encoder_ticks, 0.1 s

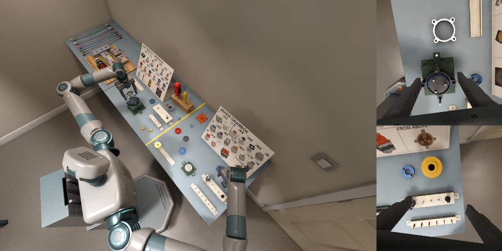R joints 101 43 -90 101 -80 96 -121, 602 -239 153, 0 0 -100, 0 -100 0, 128. L joints 77 110 -68 114 -82 97 -67, 294 652 129, 0 0 -100, 95 30 0, 86. Torso joints 640. Base. Camera 345 -317 1173, 20 45 -87, 91 -42 -1
3202,2539,1025,3200,1135,3142,668,128,2922,3303,1275,3349,1119,3150,1288,86,640,0,0,2048

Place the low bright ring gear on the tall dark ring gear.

3202,2538,1025,3199,1135,3142,668,128,2918,3302,1223,3238,1090,3109,1161,94,640,0,0,2048
